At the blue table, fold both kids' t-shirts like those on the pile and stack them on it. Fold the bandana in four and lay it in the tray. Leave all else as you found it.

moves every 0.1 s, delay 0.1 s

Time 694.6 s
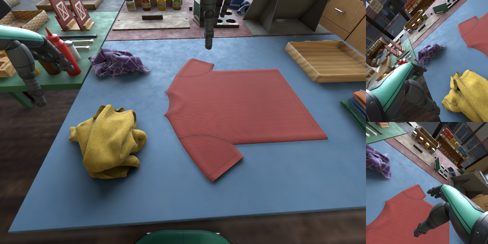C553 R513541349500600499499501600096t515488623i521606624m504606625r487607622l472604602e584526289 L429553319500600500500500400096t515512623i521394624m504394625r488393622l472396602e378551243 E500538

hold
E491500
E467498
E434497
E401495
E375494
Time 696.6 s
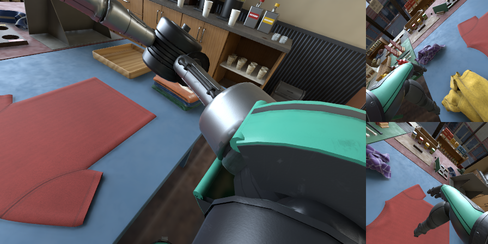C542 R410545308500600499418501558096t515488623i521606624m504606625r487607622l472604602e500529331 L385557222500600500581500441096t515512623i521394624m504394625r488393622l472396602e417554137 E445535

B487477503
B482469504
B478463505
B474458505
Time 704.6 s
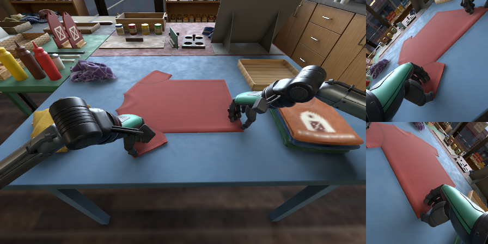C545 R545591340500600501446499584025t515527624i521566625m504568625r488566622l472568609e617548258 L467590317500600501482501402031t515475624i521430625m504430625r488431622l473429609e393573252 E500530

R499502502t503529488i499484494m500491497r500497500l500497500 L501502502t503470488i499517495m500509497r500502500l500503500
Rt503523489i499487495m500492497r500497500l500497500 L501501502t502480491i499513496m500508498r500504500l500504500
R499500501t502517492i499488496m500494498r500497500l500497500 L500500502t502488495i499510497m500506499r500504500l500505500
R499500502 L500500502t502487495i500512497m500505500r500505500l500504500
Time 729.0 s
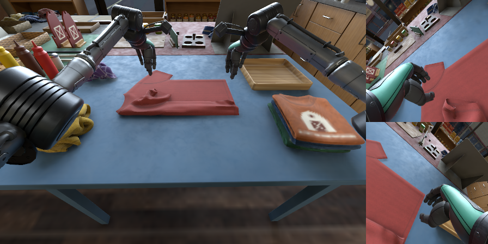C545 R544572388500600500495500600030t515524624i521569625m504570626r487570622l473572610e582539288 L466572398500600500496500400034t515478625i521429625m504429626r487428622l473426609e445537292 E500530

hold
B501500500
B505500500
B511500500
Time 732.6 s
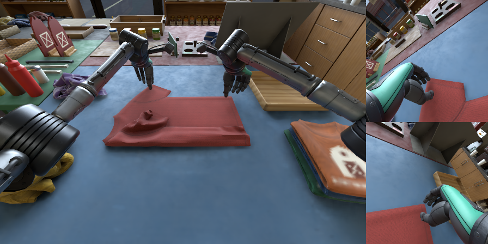C545 R542586375500600500560500580026t515527624i521567626m504568625r487568622l473570610e582545288 L464587393500600500515500401027t515474624i521431626m504432625r487431622l473429610e438552290 E500530

R500509496500505500500 L500506500
R500508498 L500506500
R499507499 L501506500
R500505500 L500505499
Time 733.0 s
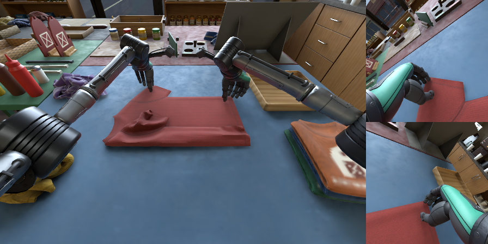C545 R542590374500600500565500576026t515527624i521567626m504568625r487568622l473570610e581548288 L464589393500600500515500401027t515474624i521432626m504432625r487431622l473429610e438553289 E500530

R500504500 L500505499m500499500
R500503500 Lt501501500
hold
hold
R499502500t500502500i500498500m500498501r500498500l500498500 L500504498t501498500i500503500m500502500r500503500l500503500
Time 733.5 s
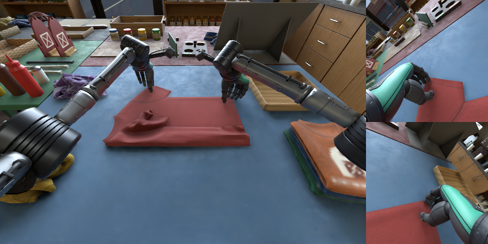C545 R542591374500600500565500576026t515527624i521567626m504568625r487568622l473570610e581548288 L464589393500600501515501401028t515474624i521432625m504432625r487431622l473429610e438553290 E500530

R499503499t501506499i500496499m500499500r500494500l500494500 L500503497t501491498i500505499r500506500l500506500
R498503498t502518495i499490497m500496499 L500503496t502479494i500512497m500505499
R498503497t503529489i499484495m500493497r500495500l500495500 L500503496t503468487i499518494m500509497r500504500l500505500
R498502497t503529487i499484494m500492497 L500502497t503473488i499516495m500509497r500503500
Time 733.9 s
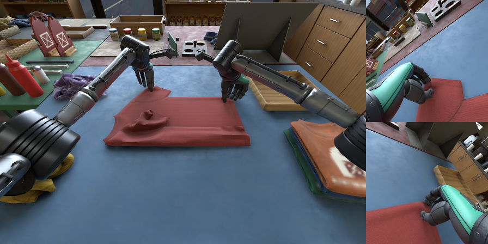C545 R542591373499600500565500576017t516533623i521563625m504566624r487563622l472565610e581548288 L465589392500600501515501401016t516466622i521437624m504434625r487436622l472434610e437554289 E500530

R498501497t502519491i500489496m500493498r500498500l500498500 L500501497t502483492m500507498r500503500l500504500
R498500497i500489496r500498500l500498500 L500500496t502490496i500510497m500504499r500504500l500504500
R498500497t502509496i500489496m500498500r500497500l500497500 L500501496t502490496i500512496m500503500r500504500l500504500
R498501498t503513494i499486495m500497500r500497500l500497500 L500501497t502489495i500514495m500504499r500504500l500504500
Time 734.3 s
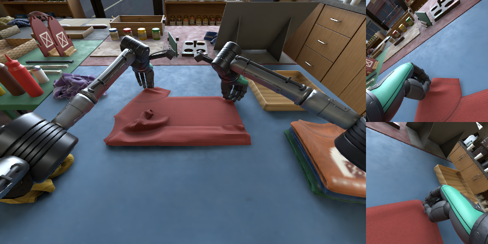C545 R541592372500600500565500576000t516551617i521557623m504557622r487560622l472562610e581549287 L465590391500600500515500401000t516448616i521443623m504443622r487440622l472439610e435556288 E500530

R498501498m500496500r500497500l500497500 L500501497t503488494m500504499r500504500l500503500
Rt503514493i499485495r500497500l500497500 Lt503487494i498515494m500505499l500503500
Rt503515492m500496499r500497500 L500501499t503488494r500503500
Ri499484494m500496499l500498500 Li498515494l500502500
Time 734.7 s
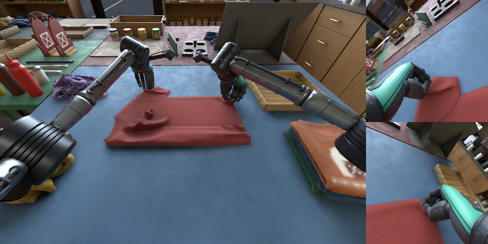C545 R540592371500600500565500576000t516551618i521557624m504555623r487557622l472558610e581549287 L465590390500600500515500401000t516447617i522443624m504445622r487444622l472442610e435557288 E500530

Rt503516492i498484494m500496499r500498500l500498500 Lt500512507i501501501m500500502r500505500l500505500
Rm500496499r500498500 L499502500t500511507m500501502r500505500l500506500
Rt503517491i498483493m500496498r500498500l500498500 Li501503501r500506500l500506500
R500502500i499482493m501496499r500498500 Lt500503503i500504500m500504501
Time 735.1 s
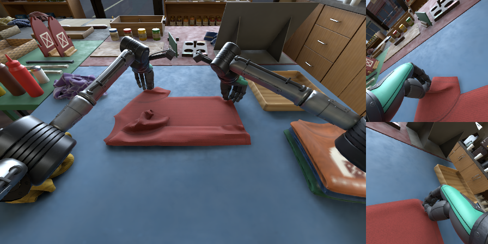C545 R540591371499600501565500576000t515551618i521556625m504553623r487554622l472556610e581549287 L465589390500600500515500401000t515453622i521443625m504446624r487449622l472447610e435557288 E500530

Rl500498500 Lt500498501i500504500m500504501
Rt504517490m501495498 Lt500497500i500505499m500505500
Rt504517491r500499500l500498499 Lt501496500i500506500m500505500
Ri495489495m500494498r500498500 Li500506499
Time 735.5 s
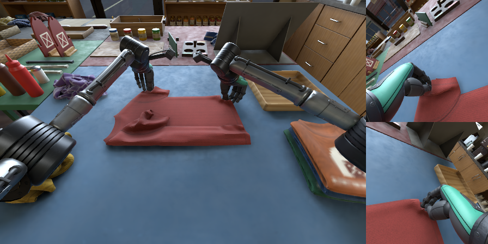C545 R540592371500600500565500576000t515554618i525549623m505554623r487552622l472554610e581549287 L465589390500600500515500401000t514456625i521446626m503449626r487453622l472451610e435557288 E500530

Rt500489506i496501502m499499502r500495500l500496500 Li499506499
Rt500490506 Lt501488496i499506498m501504498
Rt501491506i498499501m500498502 Lt503474490i498513495m501508496
Rt502494504i499496499m501496501 Lt505463481i498519491m502511494
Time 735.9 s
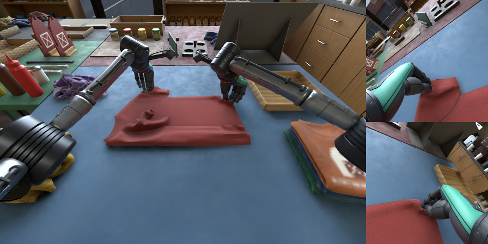C545 R540591371499600500565500576000t513551621i522551625m503553625r487548622l472550610e581549287 L465589390500600500515500401000t514457626i521448626m503452626r487453622l472451610e435556288 E500530

Rt502496503m501495500 Lt506462480i498520490
Rt502497502i499496499m500498499
Rt503508496i498489496m501495497
Rt505520488i497482492m501491495
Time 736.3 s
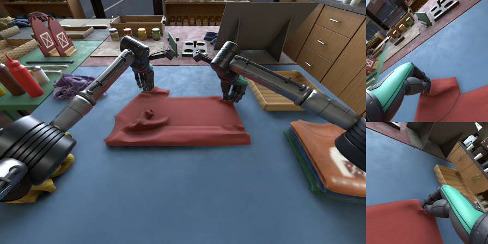C545 R540591371500600501565500576000t513551623i522552626m504552626r487547622l472549609e581549287 L465589390500600500515500401000t513451624i521448626m502454625r487453622l472451610e435557288 E500530

Rt506528484i496477489m501487494
Rt506528485
Rt506527486
hold
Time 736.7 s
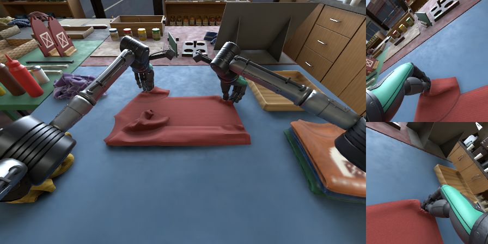C545 R540591371500600500565500576000t513555621i522549625m502549625r487547622l472549609e581549287 L465589390500600500515500401000t513451624i521448626m502454625r487453622l472451610e435557288 E500530

hold
Ri496480490
R500500501 L500500501500500500500
hold
Rt506525486
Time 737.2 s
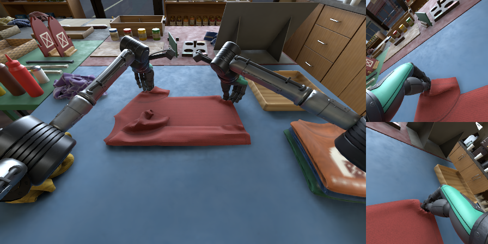C545 R540591371500600500565500576000t513556621i522549625m502548625r487547622l472549609e581549287 L465589390500600500515500401000t513451624i521448626m502454625r487453622l472451610e435557288 E500530

L500501500
hold
R500501500
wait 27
Rm503491495
hold
hold
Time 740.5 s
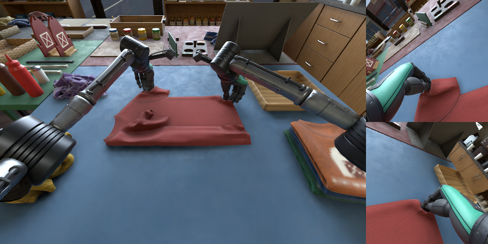C545 R540591371500600500565500576000t513556621i522550625m503548625r487547622l472549609e581549287 L465589390500600501515500401000t513451624i521448626m502454625r487453622l472451610e435557288 E500530

Rm501490495
Rt505525485
hold
hold
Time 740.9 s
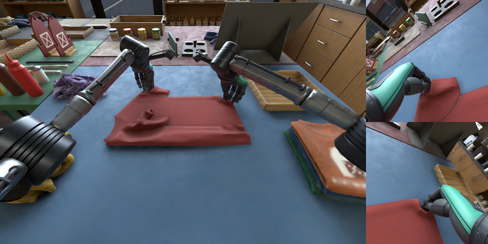C545 R540591371500600500565500576000t516555622i523551626m506548625r487547622l472549609e581549287 L465589390500600501515501401000t513451624i521448626m502454625r487453622l472451610e435557288 E500530

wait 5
R500498500500501500500t503523486i495480490m499492495r500501500 L500498500t506469483i498520491m503508495
R500495500501502499500t501507495i497491496m498502499r499508501l499506501 L500495500501500500500t504486493i499507496m501499498r499491501l498492501
R499492500501502499500t500485502i498510500m498517502r499518501l498520501 L500492500t502513500i500489499m499482501r499479501l498479501
R499490500501503499500t499467504i499523501m499525502r499526500l500522500 L500490500501500500500t500527501i499482500m498473501r499475500l499475500
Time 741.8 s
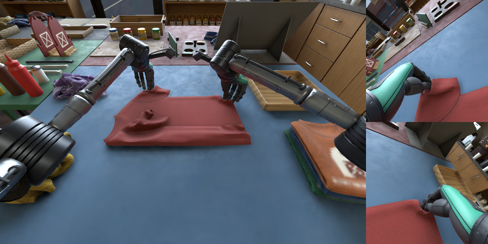C545 R540590371500600501566499575000t516556621i524551626m506549624r487551622l471552610e581548287 L465588390500600501515501401000t515450623i522445627m505451625r487448622l471447610e434556288 E500530

R500490499502504499500t501468505i498522500m499522502r500519499l502521499 L500489499502500501500t500530501i500482499m500477502r501483500l502484499
R500492499502504498500t501468506m500516502r501510499l502511499 L500492499502500501500t500523501m501487499r501491499l502492499
R499494500501505498500t500481501i498508499m499508499r501504499 L500495500i500494499m500495499r501495499l502495499
R498496502501505499500t499491500r501502500 L500496501501500500500t500504500
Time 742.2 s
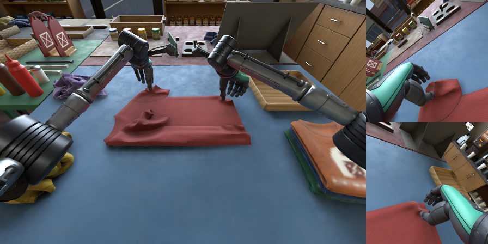C545 R540586371503600503570496571030t516526625i521572625m504570626r487573622l472576610e580547288 L465585390499600503515503401038t515479624i522426625m504426626r487427622l472426610e433556288 E500530

R498497503501506499500 L500496501502500500500m500499500
R499497502501507499500 L500497501
R498497503501507499500 L501498501501500500500
R498498504501507499500 L501498501501500500500
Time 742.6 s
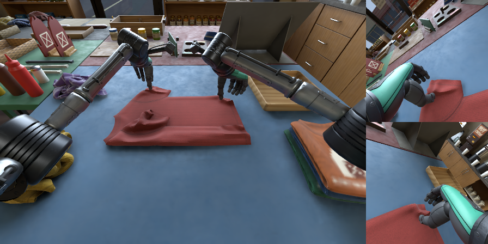C545 R539585372504600504576494564040t515519625i521574625m504574625r488575622l472576610e576546289 L465583390499600505515505401042t515481624i521425625m504425625r487424621l473422609e433556288 E500530

R498499503500506499500 L500498501501500500500
R499499502500504499500 L500499501501500500500
hold
hold
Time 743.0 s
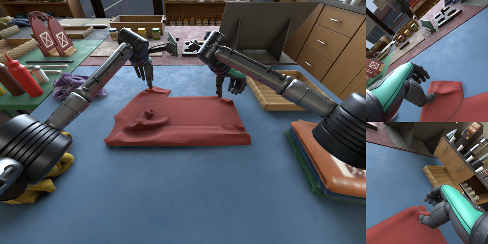C545 R539585373506600504581493558040t515519625i521574625m504574625r488575622l472576610e571545291 L465583391499600507515507401042t515481624i521425625m504425625r487424621l473422609e433556288 E500530

L500499500
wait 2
R501502496500496500500 L500502498
R504504492500492500500 L500505496
R506506491500491500500 L500508496
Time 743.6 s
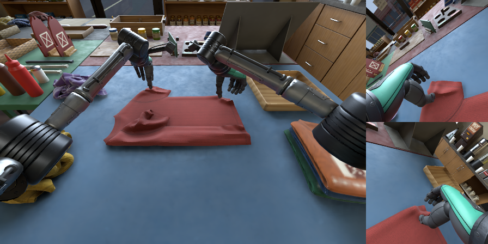C545 R539585373506600504580493560040t515519625i521574625m504574625r488575622l472576610e572546290 L465583391499600507515507401042t515481624i521425625m504425625r487424621l473422609e433556288 E500530

R504506492500492501500 L500508497
R502508495500495500500 L500508498
R501508499500498500500 L500508499
R500508500 L500508500
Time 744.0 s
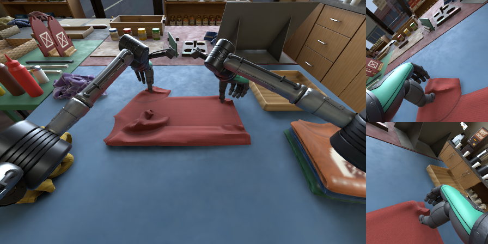C545 R541588370505600505573493568040t515519625i521574625m504574625r488575622l472576610e579548288 L465586390499600507515507401042t515481624i521425625m504425625r487424621l473422609e432558287 E500530

R500507500 L500507500
R500506499 L500505499
R500505499 L500504499
R500505500
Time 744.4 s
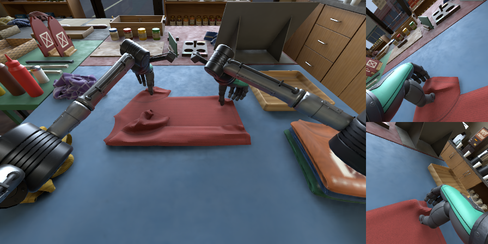C545 R541591370505600505572493569039t515520624i521574625m504574625r488575622l472576610e579550288 L465589390499600507515507401041t515481624i521425625m504425625r487424621l473422609e432560286 E500530

Rt500499500
hold
Lt500502501
Rt500501500i500498500m500498500r500497500l500499500 Lt500499501i500502501m500503500r500503500l500502500
Rt500503500i500499500m501500500r500495500l500495500 L500504500t500497500i499502500m500502500r500506500l500506500
R500504500t501508499i500497500m500499500 Lt501489498i499506499m500504499r500506500l500506500
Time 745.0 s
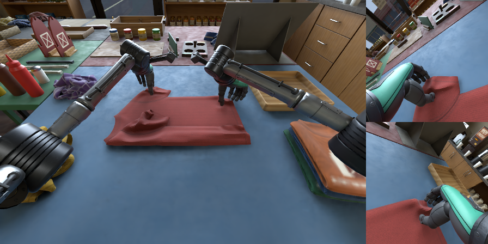C545 R540591370504600505572493569038t515520624i521574625m504574625r488574622l472576610e579550288 L465589390499600507515507401040t515480624i521425625m504425625r487424621l473423609e432560287 E500530

Rt500504500i500497500m500496500l500498500 Lt501482496i499509498m500505499r500505500l500506500
R500504500t500502500i500499500m500499500r500498500l500498500 L499504500t501483496i500508498r500503500
Rt501506499i500497500m500498500r500497500l500497500 Lt501488497i500506499m500504499r500503500l500503500
R500504499t501513497i500493499m500497499r500497500e501498500 L500501499t500493498i500505499m500504499r500504500l500503500
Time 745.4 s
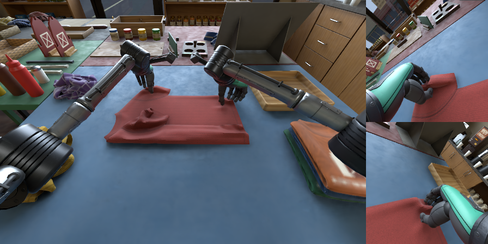C545 R540591370504600505572493569031t515525624i521570625m504571625r488570622l472572610e579550288 L465590389499600506515506401018t516465622i520433624m504431625r487431621l473430609e432560286 E500530

Rt502515496i500492498m500496499 Li500504500m500504500r500504500l500503500
R500503500t501512497i500493498m500495499r500498500l500498500 L501500499t500497500i500503500m500504500l500503500
R500501500i500496499m500496500r500497500l500497500 Lt500497500i500503500m500503500r500503500l500503500
R499500499t500504500i500497500 L500500499t500497500i500503500m500503500r500503500l500503500
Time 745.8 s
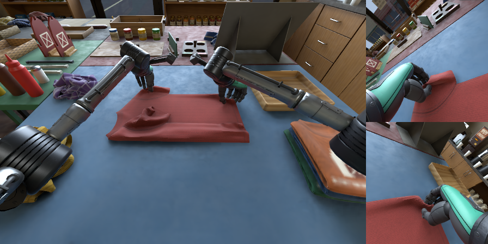C545 R540592369505600505572493569012t517538620i521563623m504568624r488567622l472569610e579549288 L465590389499600507515507401007t516459620i520438623m504435624r487435621l473433609e432561286 E500530

Rt500503500i500497500m500497500r500497500l500497500 L500500498t500497500i500504500m500503500r500504500l500504500
R499500499t500503500i500497500m500497500r500497500l500497500 Lt500497499
R499500499t500504500i500496500m500497500r500496500l500496500 L500501499t500496499i500504499m500503500r500503500l500503500
R499500499m500497500 L500501499t500495499i500504499m500503500r500503500l500503500
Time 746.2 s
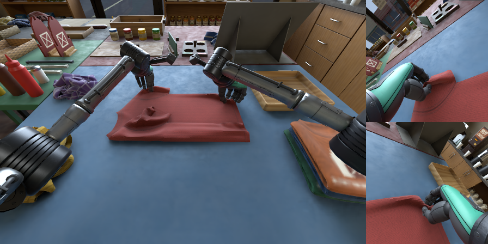C545 R540592369505600505572493569005t517542620i521560623m504564624r488563622l472565610e579550288 L465590388499600507515507401002t517457620i521440624m504439624r487439621l473437609e431561286 E500530

Rt500504499i500496499m500497500r500497500l501497500 Li500505499
Rt500505499i500495499m500497500r500497500l501497500 Lm500503500r500502500l500502500
Rt500505498m500497499r500497500 Lt500494498i500506498m500503499r500502500l500502500
Rt500506498i500494499l500498499 Li500507498m500503499
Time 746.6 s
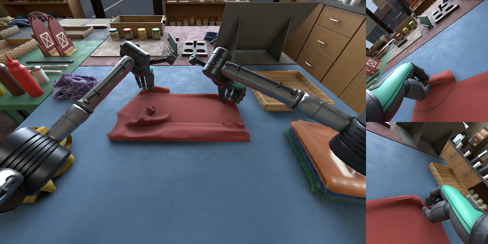C545 R539592369505600505572493569001t517543621i521559624m504560624r488559622l473561610e579550288 L465590388499600507515507401001t517456621i521441624m504441624r487442621l472440609e431561285 E500530

Rm500497500r500498500l500498500 Lm500503499r500502500
Rt500506498 Ll500501500
R500501500i499494498m500498500r500498500l500498500
Rt500507497i499493498m500498499 Lt500493497
Rm500498499 Ll500501500
Rr500499500l500499500
hold
R500501500500499500500t500508498 L500500499
R500500499500497500500m500498500 L500497499
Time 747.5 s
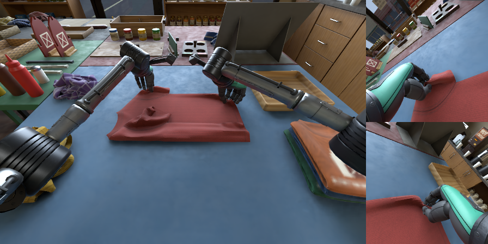C545 R539592369505600505572493569000t516543621i520558625m504557624r488555622l473557609e579550288 L465590388499600507515507401000t517456621i521441625m504442624r487445622l472443609e431561285 E500530

R500498499500495499500i500492498r500499500 L500492498501501500500i499507498
R500496499501492499500t500509497l500499500 L500485496502501500500
R500494498501489499500i500491497m500497499r500498500l500498500 L500482494502502501500
R501493497501488499500t500510496i500490497 L500481492503502501500t500492497m500503499r500501500
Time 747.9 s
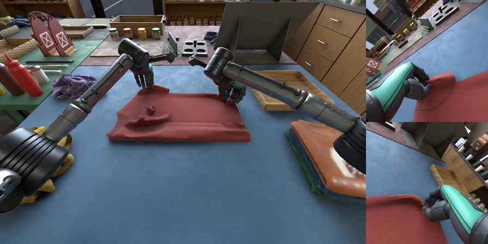C545 R539591368506600506567492574000t516544622i521558625m504556624r488554622l473556609e581549287 L465587387499600508514508401000t516456621i521441625m504443624r487445621l472443609e430561285 E500530

R500493497502487499500 L500481491503502500500
R500494497502486499500m501497499r500499500l500499500 L499483490503502500500i500508497
R500494496502487499500 L500484490503503500500
R500495496502487499500 L500487487503503500500e486501495
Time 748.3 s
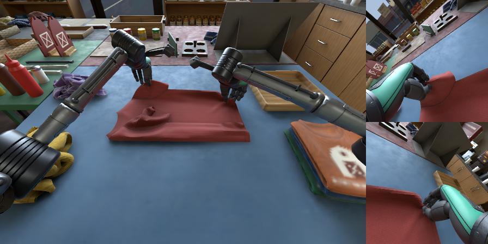C545 R539588368506599509551489585000t516544622i522557626m504555624r488553622l472554609e588549284 L465579383499599513511513401000t516456621i520441625m504443624r487446621l472443609e426562284 E500530

R500495496503487499500r500499500 L500489484503503500500
R500496495504487499500 L499490480504503501500
R500496495504486499500e518496490 L499490478504503500500
R501496494504486499500 L500491476504504500500
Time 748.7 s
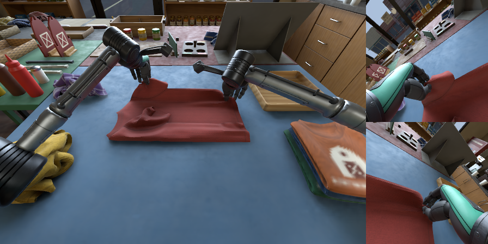C545 R539586366505599515534484593000t517544622i522557626m505555624r488552622l472554609e595549280 L465574377499598518507518402000t516456621i521441625m504443624r487446621l472443609e419563281 E500530

R501496495504486499500 L500493475504504500500
R500497495504486499500 L500494475505504500500
R500498495504487499500 L499496476505504500500
R501500494505487500500 L499500478505503500500
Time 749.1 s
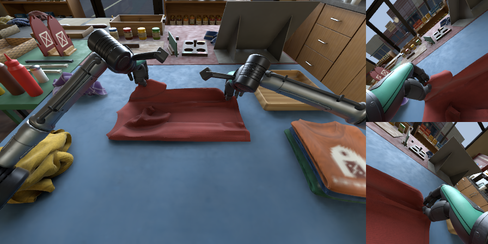C545 R539584364503598522514478597000t517544622i522557626m505555624r488551622l472554609e602547275 L465571367500597525501525403000t516456621i521441625m504443624r487446621l472443609e412567275 E500530

R501501494505486500500 L500502479505503500500
R501501494505486500500 L500505478506504500500e482505481
R501500495505486500500 L499506477506504500500
R501501494505485501500 L499508477506503499500
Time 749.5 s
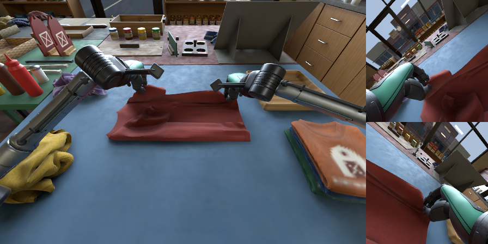C545 R539585362498595530492470595000t517544622i522557626m505555624r488551622l472554609e609547268 L465572357501594535496535406000t516456621i521441625m504443624r487446621l472443609e402571265 E500530

R501501494505485501500 L499509478506503499500
R501501495505486501500 L500510480506503499500
R501501495505487502500 L500510481506503499500
R501501495504489502500 L500510482505503500500
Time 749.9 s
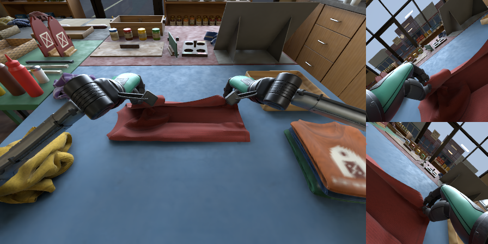C545 R539585360491593535475464590000t517544622i522557626m505555624r488551622l472554609e613547263 L465575349504591542493542410000t516456621i521441625m504443624r487446621l472443609e397573258 E500530

R501501496503490502500 L500509484505503500500
R501501497502492501500 L500507488504502500500
R501501498502494501500 L500505492503501500500
L500503496l500501500
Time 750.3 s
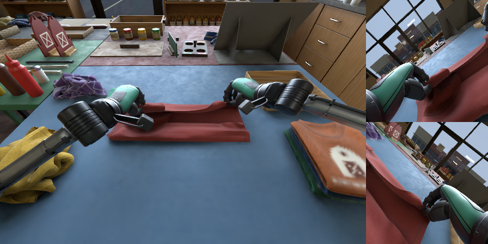C545 R540586359483591538463459583000t517544622i522557626m505555624r488551622l472554609e616546259 L465579343506587549489549414000t516456621i521441625m504443624r487446621l472443609e393574250 E500530

hold
hold
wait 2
L500500500
L499500501
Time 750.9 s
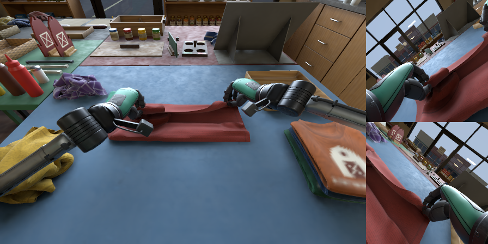C545 R540586358482591538461458582000t517544622i522557626m505555624r488551622l472554609e617546258 L465580342506587550489550414000t516456621i521441625m504443624r487446621l472444609e392575248 E500530

hold
L500500500
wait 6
R499501500499500500500 L500501500499500500500
R499502500498500499500 L500503500498500500500
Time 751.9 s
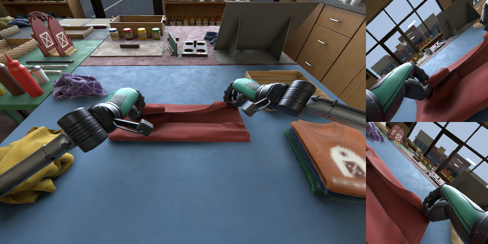C545 R540586358482591538461458582000t517544622i522557626m505555624r488551622l472554609e617546258 L465580342506587550489550414000t516456621i521441625m504443624r487446621l472444609e392575248 E500530

R500503499497500498500 L500505500496500500500
R500503499497500498500 L500505500495500500500
R500502499496500498500 L500505500495500501500
R500501500495500498500 L500504500494500501500l500499500
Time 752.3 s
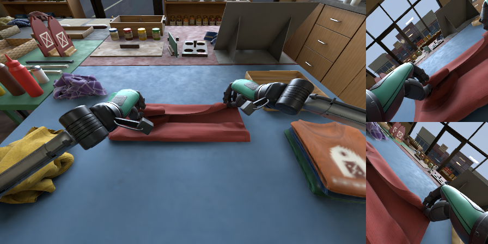C545 R540587358483592535460461583000t517544622i522557626m505555624r488551622l472554609e616546259 L465582342506589545489546412000t516456621i521441625m504443624r487446621l472444609e393575249 E500530

R499500500495500498500t500503498i499496498m500502500r499505500l499504501e497493507 L500502500492500501500t500499500i500503499m500498500r500496501l500495500
R499500500494500497500t499489501i499507499m499511501r500510500l499512501 L500500500491500501500t499512502i500494500m500491501r500488501l500491500e502494511
R500500499493500496500t499480502i500514500m500513501r500521501l499517500 L500500499490500501500t499521503i500488501m500486501r500484500l499485500
R500499499492501496500t499478502i500515500m500514501r500516500l501512499 L500500499490500501500t499521503i500487501m500488501l499486500
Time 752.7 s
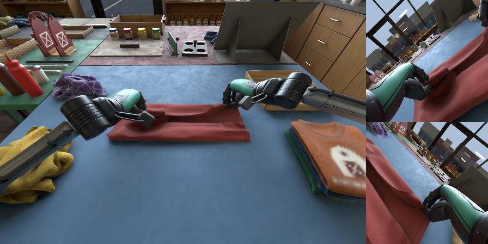C545 R539587358487595528459469586001t516542622i521558625m504558624r487556622l472558610e615543262 L465583341505593535488535407003t516458622i521441625m504440624r487441622l472440609e394574253 E500530

R499499498491502496500t499486501i500509500r500511499l501507499 L501500499490501502500t499513501r500492499l500490500
R499499498490502496500i500503500l501505500 L501500499489500502500i500497500l501496500
R500499497490503496500t500499500l500504500 L501500497489500502500t500501500
R500499497490503496500 L501500497489500501500
